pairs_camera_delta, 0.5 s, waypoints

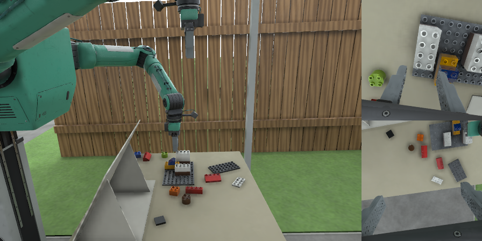R 27 -209 752, 3 96 29, 0 -29 96, 110. L -23 118 1095, 4 96 29, -5 29 -96, 44. Base. Camera 521, -4 -96 -29

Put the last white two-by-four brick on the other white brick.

R: position x=-1 y=-1 z=+0 rotation rx=+0.0 ry=+0.0 rz=-0.1 | L: position x=-199 y=+18 z=+29 rotation rx=+0.3 ry=+4.9 rz=+1.1 grip=+36 | base forward=+0 left=+0 turn_left=+0.0
